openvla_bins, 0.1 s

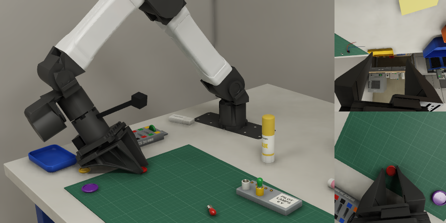R -53 105 1103, 54 82 16, -27 35 -90, 29. L 427 118 680, -55 83 0, 27 18 -95, 75. Camera 1296, -5 -94 -35

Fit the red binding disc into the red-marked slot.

128 128 128 128 128 128 88 128 128 128 128 128 128 255
